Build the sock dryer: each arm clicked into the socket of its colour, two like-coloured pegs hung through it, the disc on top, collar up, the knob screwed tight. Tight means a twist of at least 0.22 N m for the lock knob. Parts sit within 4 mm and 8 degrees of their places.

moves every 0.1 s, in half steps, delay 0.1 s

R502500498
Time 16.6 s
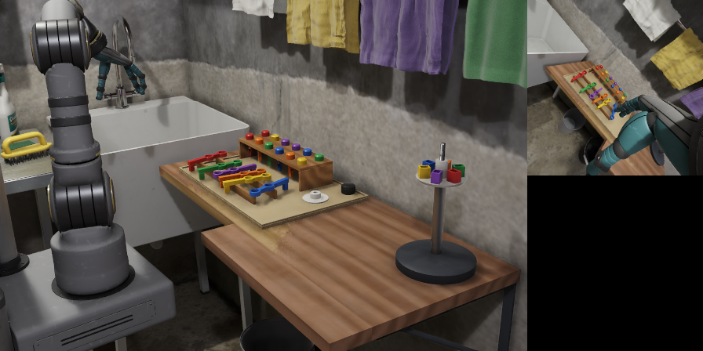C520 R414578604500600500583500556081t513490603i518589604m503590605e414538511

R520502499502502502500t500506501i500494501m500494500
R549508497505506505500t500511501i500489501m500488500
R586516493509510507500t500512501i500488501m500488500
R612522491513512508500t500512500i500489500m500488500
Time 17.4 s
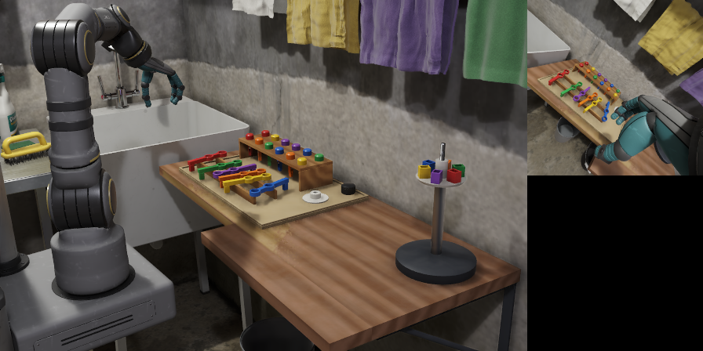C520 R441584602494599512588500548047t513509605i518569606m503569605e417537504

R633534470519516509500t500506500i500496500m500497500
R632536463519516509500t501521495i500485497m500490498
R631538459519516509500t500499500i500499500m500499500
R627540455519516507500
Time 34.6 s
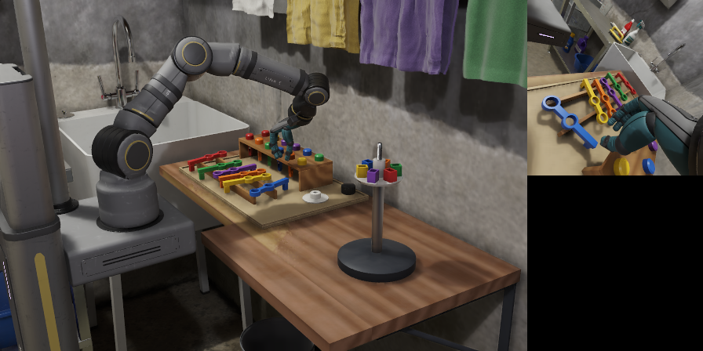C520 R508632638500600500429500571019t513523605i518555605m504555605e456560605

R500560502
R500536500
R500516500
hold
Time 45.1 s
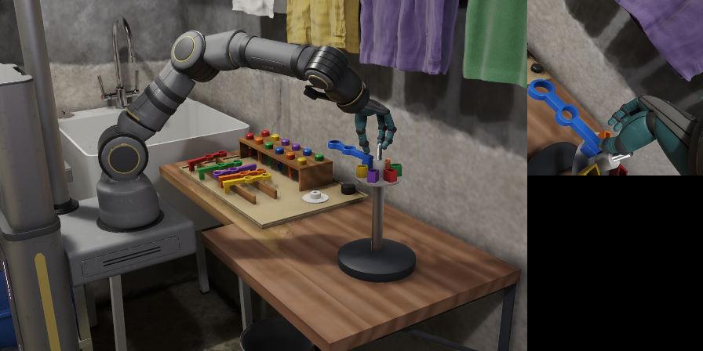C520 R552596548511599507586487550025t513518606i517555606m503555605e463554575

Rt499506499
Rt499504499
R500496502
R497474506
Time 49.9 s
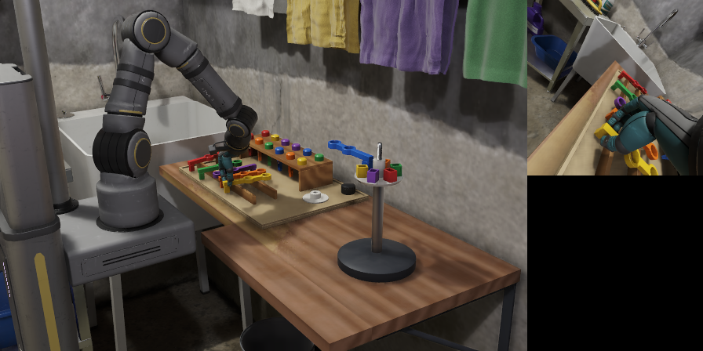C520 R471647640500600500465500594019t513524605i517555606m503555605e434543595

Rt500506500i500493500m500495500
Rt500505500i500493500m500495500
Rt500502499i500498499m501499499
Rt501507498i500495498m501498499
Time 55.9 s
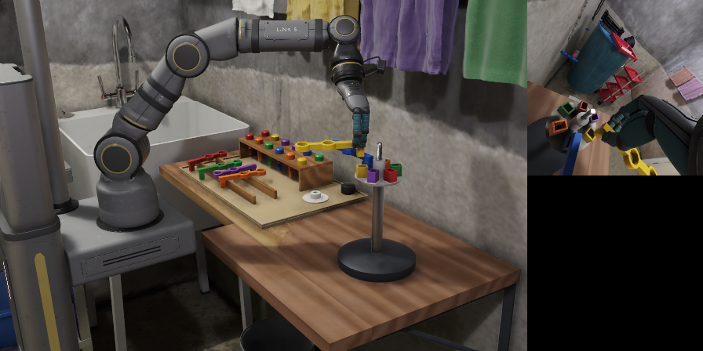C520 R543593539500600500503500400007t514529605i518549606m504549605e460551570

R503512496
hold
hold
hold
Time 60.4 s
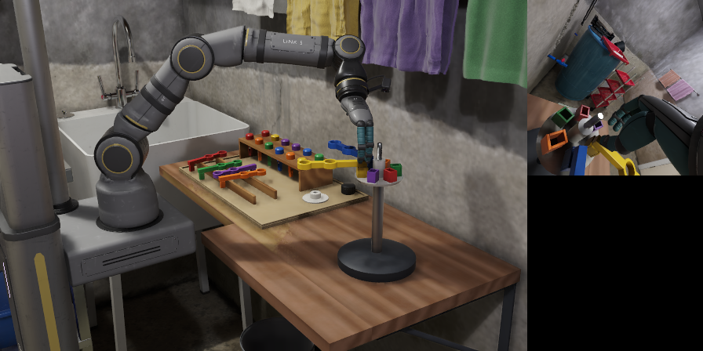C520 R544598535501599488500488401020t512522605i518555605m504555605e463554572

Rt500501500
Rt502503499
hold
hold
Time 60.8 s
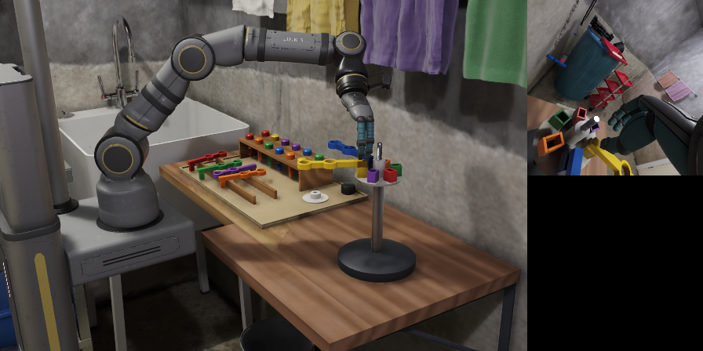C520 R544596535500599487500487401020t512522605i518555605m504555605e463554572

R499474506
R497452520500498502500
R486458557502494500500
R475484594502490500500
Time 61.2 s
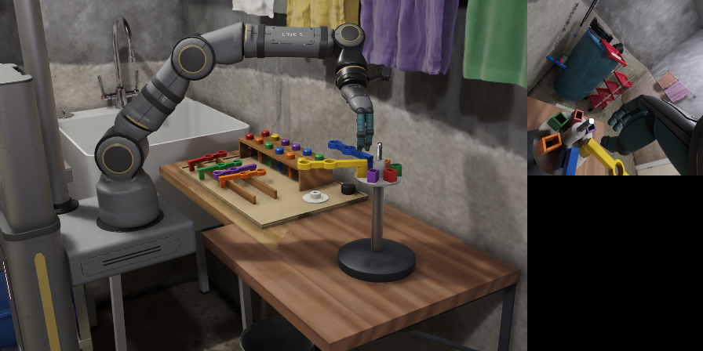C520 R544591537500599487501487401019t512523604i518555605m504555605e463553572

R466504618502488500500
R463512628502486500500
R462516630504486501500
R462516630504486501500
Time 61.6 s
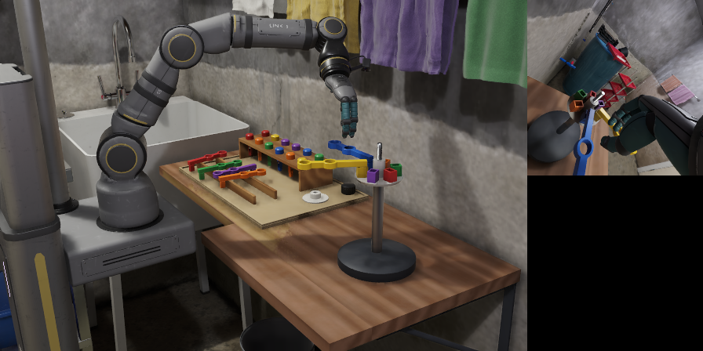C520 R538591558501599488509488401019t512523604i518555605m504555605e456548577

R463516628504486503500
R463516628504486503500
R463516628504486503500e487498520
R463516628506486501500
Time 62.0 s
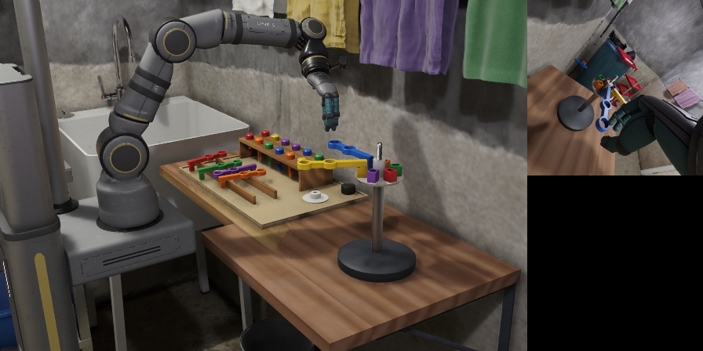C520 R531594581502600491518490402019t512523604i518555605m504555605e450546582

R463518628506486501500
R461522628504486503500
R459524626504486503500
R457528625504486503500
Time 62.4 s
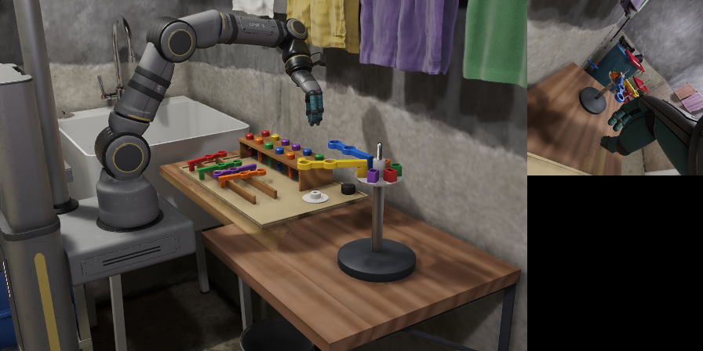C520 R524598604502600493526493404019t512523604i518555605m504555605e449546587

R455530623504486501500
R453534621504486501500
R452540619504486501500
R450544614504486503500
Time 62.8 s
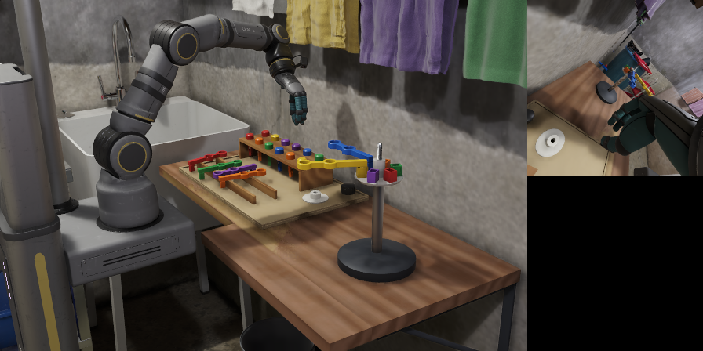C520 R516603626502600495534495406019t512523604i518555605m504555605e450549594

R447552610504486503500
R443556605504486503500
R438564601504486501500
R437570594504488501500e502536547
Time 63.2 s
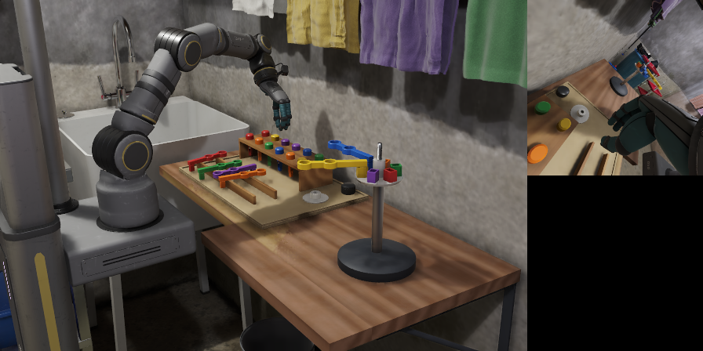C520 R506613646501600497542497409019t512523604i518555605m504555605e450554603

R436576588504488501500
R434578584504490503500
R434582582504490503500
R439582575504490503500
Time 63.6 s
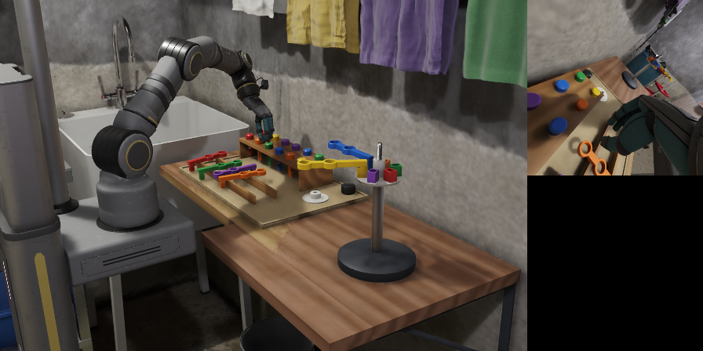C520 R494626662501600499549499413019t512523604i518555605m504555605e450561612

R456582555
R473574533502494500500
R488550513
hold
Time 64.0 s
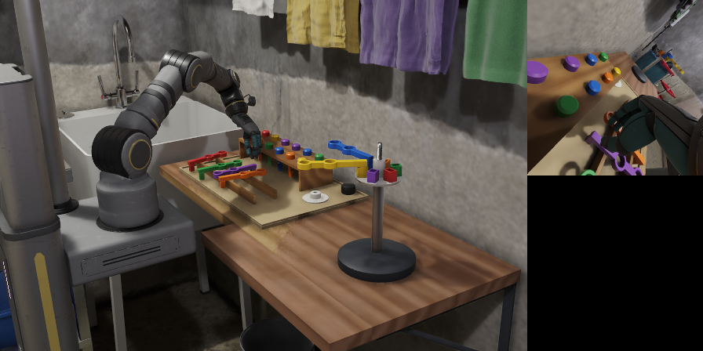C520 R487640671500600500552500415019t512523604i518555605m504555605e448570620

R500506498
hold
hold
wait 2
R502498498
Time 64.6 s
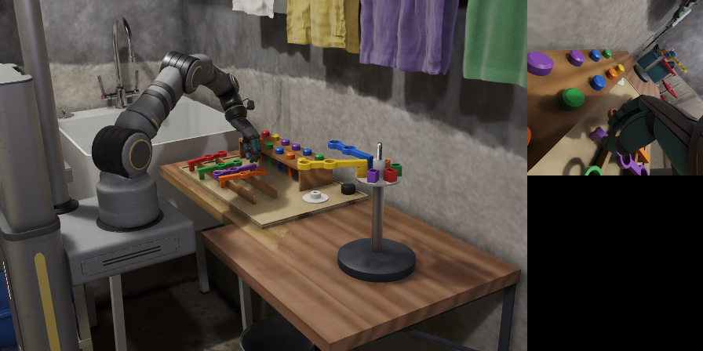C520 R487642671500600500553500415019t512523604i518555605m504555605e448571621

R503498496
hold
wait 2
R500510500
R498520500
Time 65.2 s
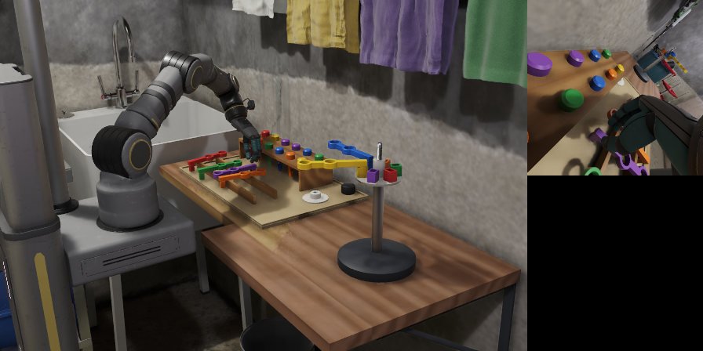C520 R487642671500600500553500415019t512523604i518555605m504555605e448570621

R498528500
R498528498
R500518498
hold
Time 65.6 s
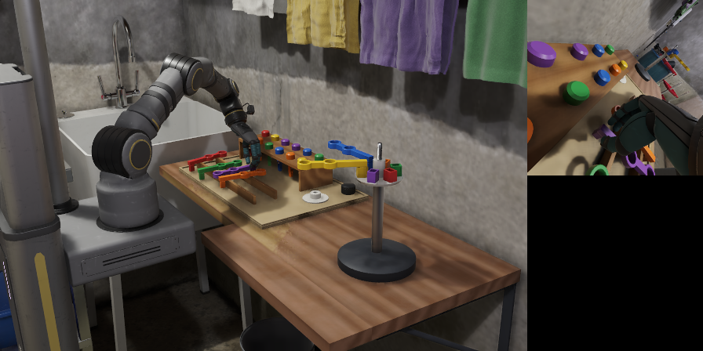C520 R486646671500600500553500415019t512523604i518555605m504555605e448572622

R500502498
hold
hold
Rt500502500i500499500m500497500
Rt500504500i500496500m500495500
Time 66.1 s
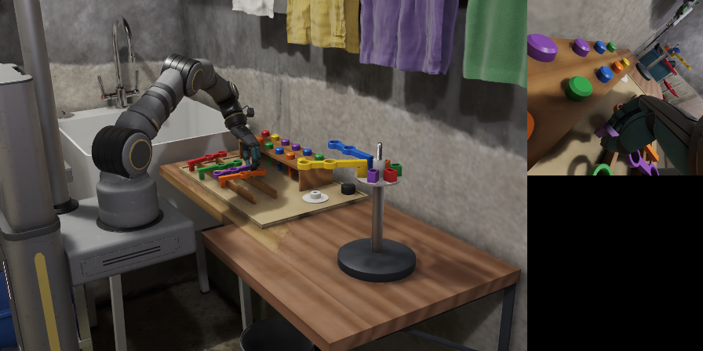C520 R486648671500600500553500415019t512523604i518555605m504555605e449572622

Rm500494499
Rt500504500i500496500m500494499
Rt500504500i500496500m500495500
Rt500499500i500496500m500501500
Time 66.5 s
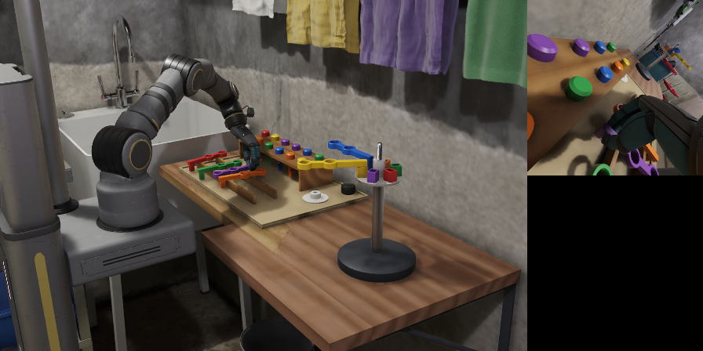C520 R486648671500600500553500415011t512527604i518551605m504549605e449572622

Rm500501500
Rt501507498i500498499m500497499
Rt501513496i500496498m500495498
Rt502516495i499494497m500495498
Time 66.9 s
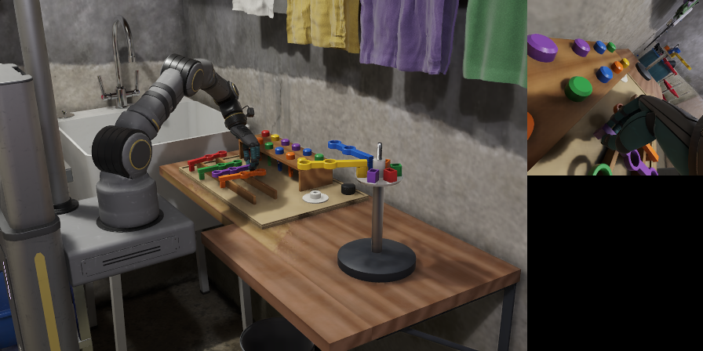C520 R486648671500600500553500415010t512526605i518548605m503549605e449572622

R502494500m500495498
R502470500t501513496
R503444494500498502500i500492498
R512422473500496502500
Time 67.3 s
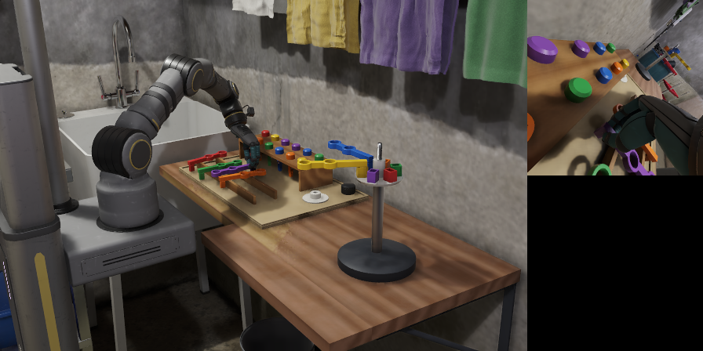C520 R486646671500600500553500415008t513529604i517549605m503548605e448572622

R523416447500494500500
R535420420500492500500e502420428
R542428401500492500500
R547434391500490500500
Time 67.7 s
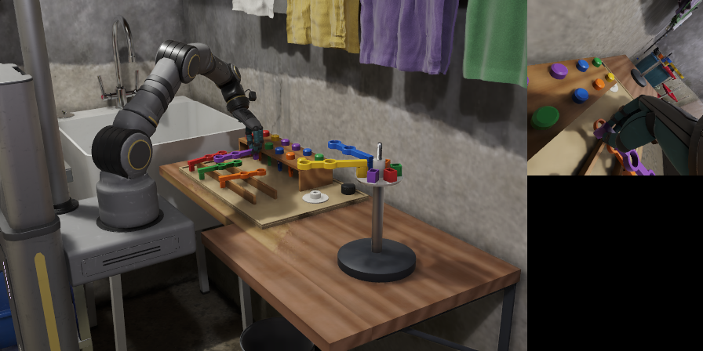C520 R490633664500600500556500417008t513529604i518549605m503548606e448561614

R547434389500490500500
R547434389498490500500
R547436389498490500500
R549436390498490500500
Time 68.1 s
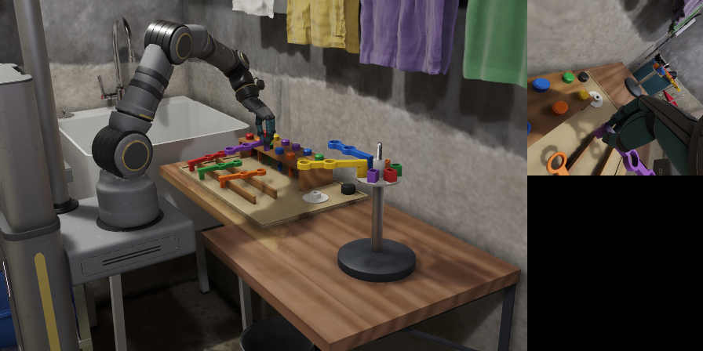C520 R498621645500600501561500420008t513529604i518549605m503548606e445548598

R549436388500490502500
R549436390500488502500
R547436389500488500500
R547436389498488500500
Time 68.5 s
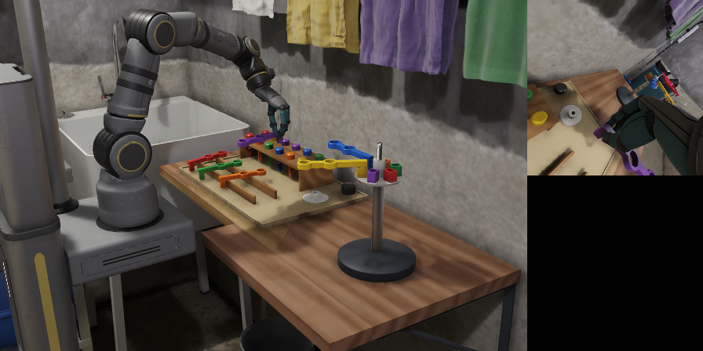C520 R506610625499600500566501425008t513529604i518549605m503548606e438541586

R549438390498490500500t500512496i499492497m501494497
R549440390500490500500
R549442388500490500500
R550444386500490500500
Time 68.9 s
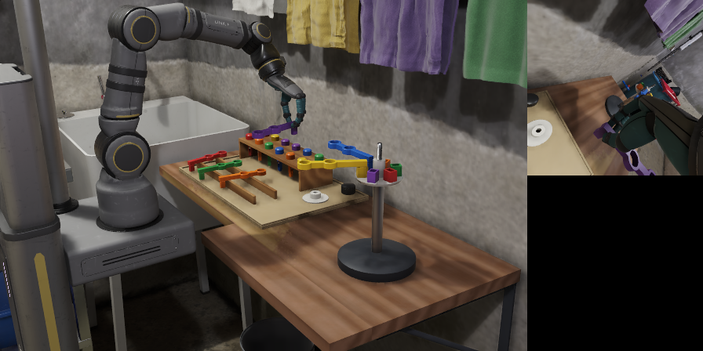C520 R515599606499600500571501429007t513529604i517549605m504548605e431539579

R550448384498488500500
R552452384498488498500
R552456382500488498500
R553464380500488500500
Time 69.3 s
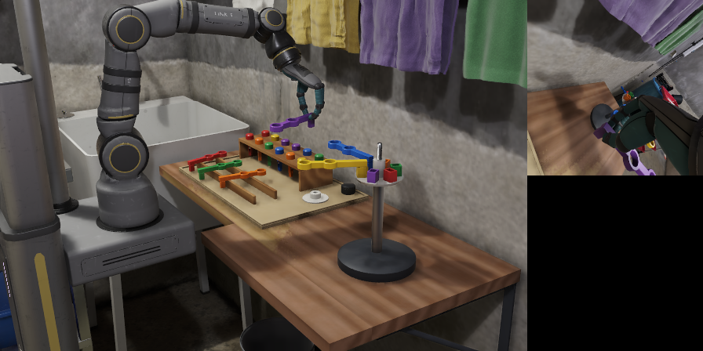C520 R524589586499600500576500435007t512529604i517549605m504548605e428538575

R553472380500488500500
R555484378498488500500
R555494378498488498500
R555508376498488498500
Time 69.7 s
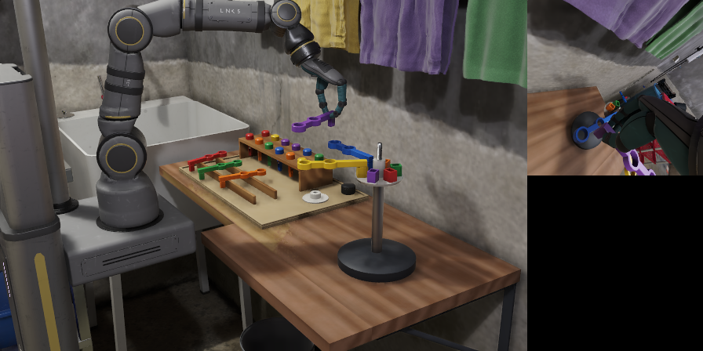C520 R533584564499600500580501440007t512529604i517549605m504548605e432538573

R553518378500488500500
R553526380500488500500
R550532386500488500500
R538544414
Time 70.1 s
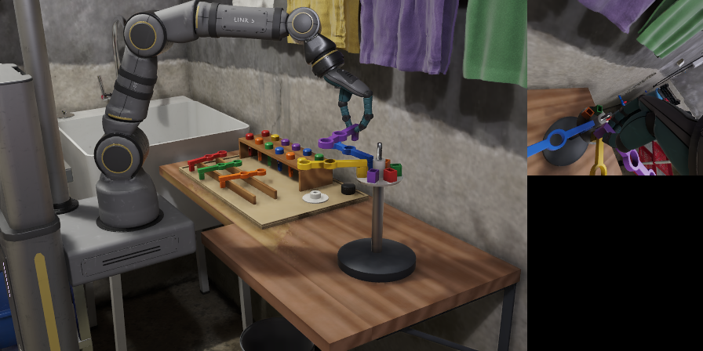C520 R543586543499600501584501446007t512529604i517549605m504548605e443541570

R524554445498494498500
R511542475
hold
hold
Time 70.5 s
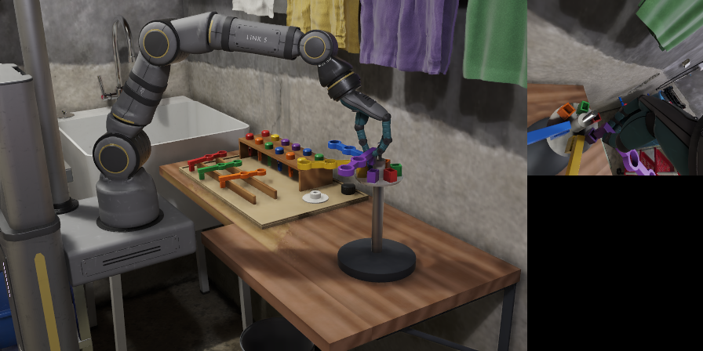C520 R548594530500600500587500450007t512529604i517549605m504548605e449545566

hold
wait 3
R499500504
hold
hold
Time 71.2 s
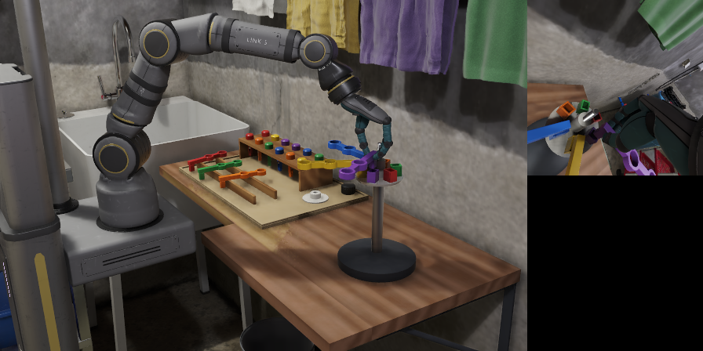C520 R548595530500600500587500450007t512529604i517549605m504548605e449545566

hold
R502508500496494497500
R504514501495488495500
R502522500494488497500
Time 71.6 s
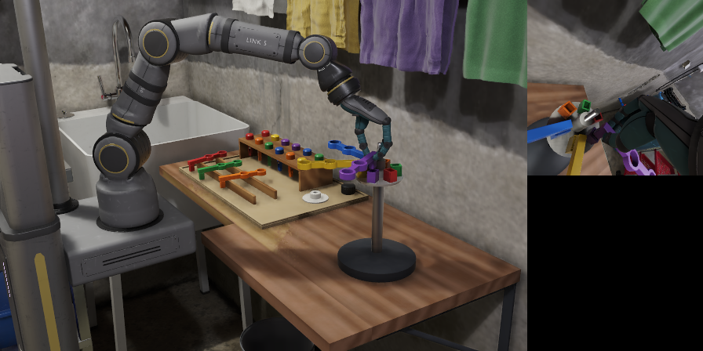C520 R548596531501600499588499452007t512529604i517549605m504548605e449544566

R502522500
R500518500498498500500
hold
hold
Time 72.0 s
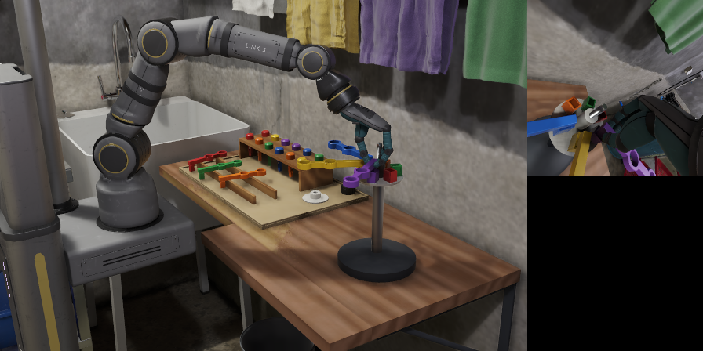C520 R548599531502600497589497455007t512529604i517549605m504548605e449544566

hold
R502506500t500509498i500494498m500495498
R502512500t500503499i500498499m500498499
R502512500t500500499i500501500m500501500
R500508500t500499500i500502500m500502500
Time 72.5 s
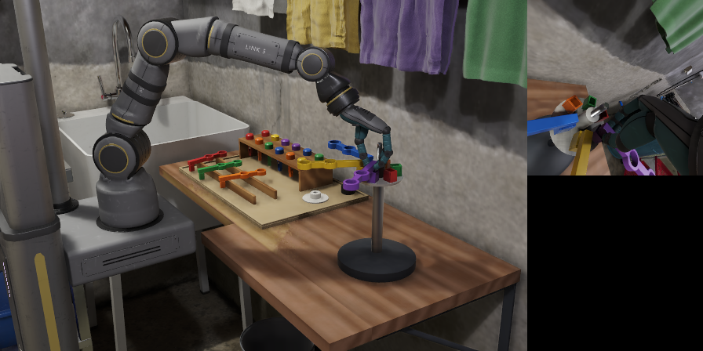C520 R548600531502600497589497455008t512528605i517549605m504548605e449544566

R500502500t500499500i500502500m500502500
R500496500t500498500i500503500m500503500
R500482500t500497500i500504500m500504500
R502468500
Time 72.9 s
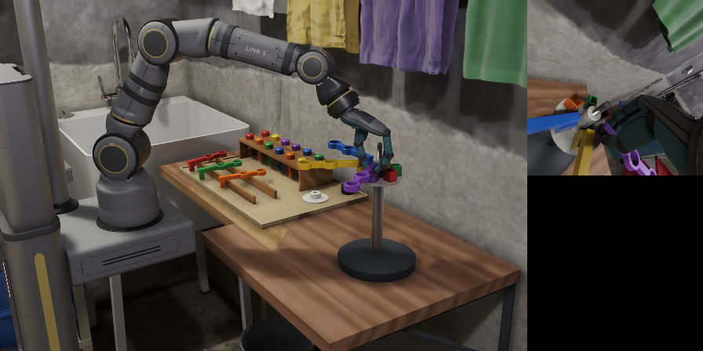C520 R548601531502600497589497455013t512526604i517551605m504551606e449544566

R508470499499500494500m500503500
R514480498497500490500i500501500
R518492498496500485500
R518500498496500487500
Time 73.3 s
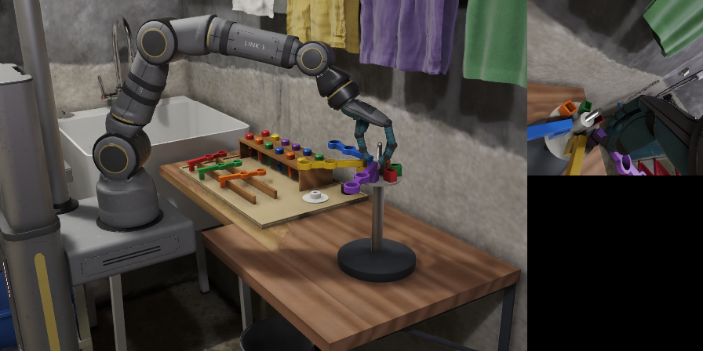C520 R549597530505600496589494455019t512524604i517554605m504555605e448544566

R512510500497500492500
R506516501
R502522500500500498500
R502524500
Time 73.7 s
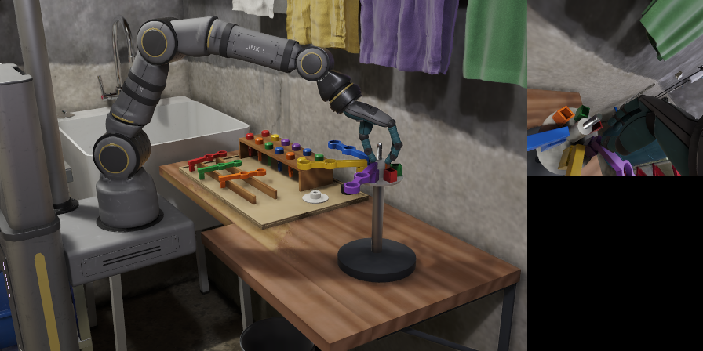C520 R552598530511599494589488456019t512524604i517555605m504555606e448544566

R502532500t501500500
R504536501t501499501
R504538499t501498501
Rt501496502
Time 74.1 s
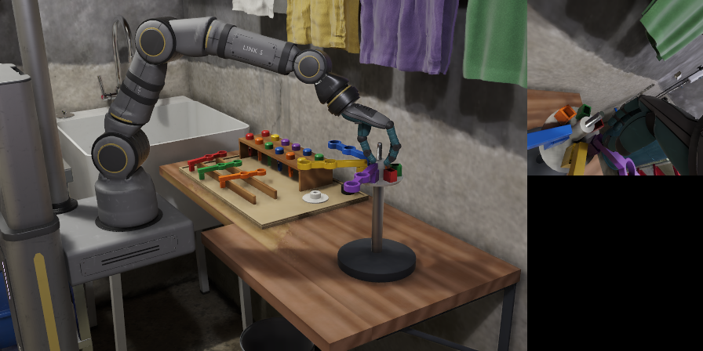C520 R551598530512599495589486456016t512526603i517555605m504555606e448544566

hold
R508532497t502495502
R508522497t502494502
R508508497t502494503
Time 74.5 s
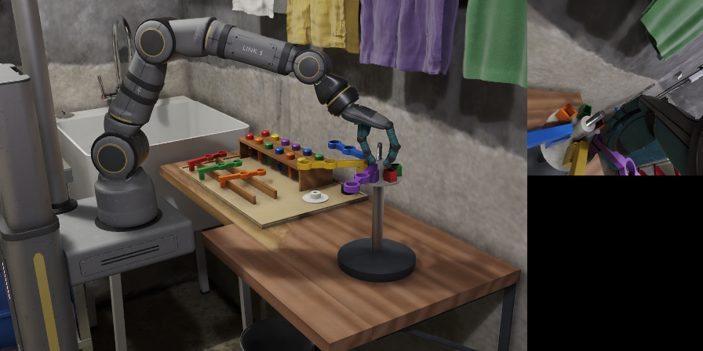C520 R551598530512599495589487456016t512526603i517555605m504555606e448544566

R506496499t502494503
R504486499t502494502
R502486500
Rt501499500
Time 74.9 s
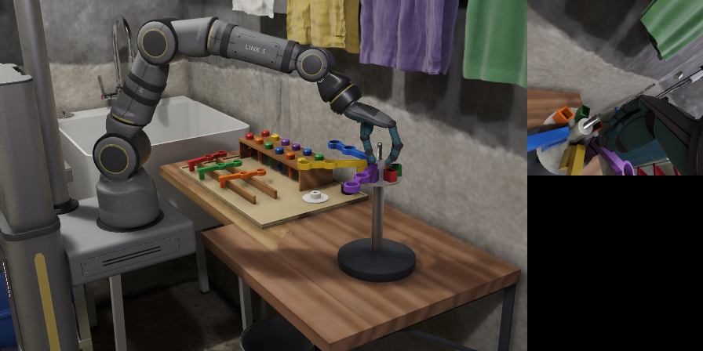C520 R552597530511599495589488456022t514521606i517555605m504555606e448544566

Rt499503499
hold
hold
R500472500
R499446504
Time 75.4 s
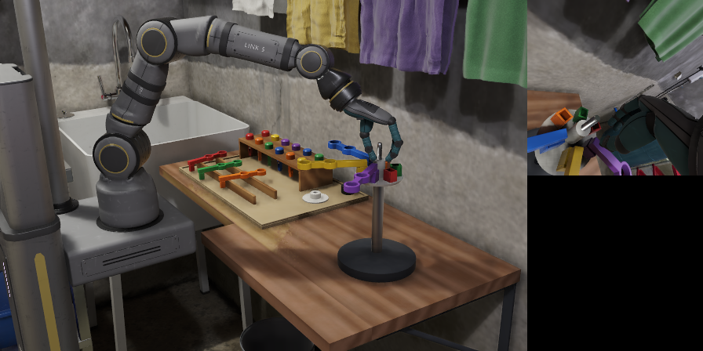C520 R552596530511599494589487456020t513523605i517555605m504555606e448544566

R497430520500502500500
R496434544500506500500
R492460578500510502500
R488490605500514502500
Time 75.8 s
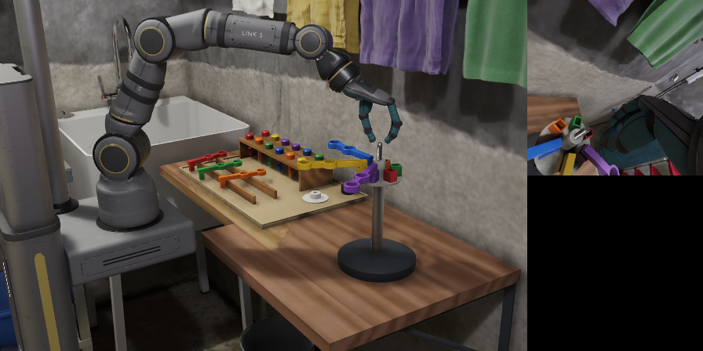C520 R551586533511599494588487454019t513523605i517555605m504555606e447543567

R485512623502516502500
R485518627502516502500
R485518627502516502500
R485520627502516502500
